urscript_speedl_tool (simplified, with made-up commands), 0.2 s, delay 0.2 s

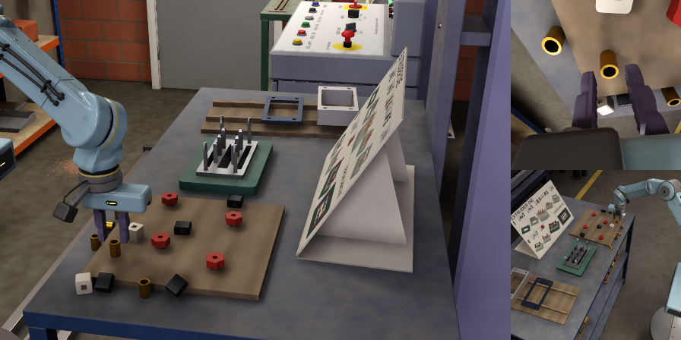R -244 562 945, 0 100 0, 98 0 -18, 27. Base. Camera 615, 0 43 90, 100 0 0

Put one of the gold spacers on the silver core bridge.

speedl(in_tool([-0.001, 0.007, 0.027, 0.00, 0.00, 0.00]), a=5)
rq_move(164)
set_base([0.000, 0.000, 0.00])
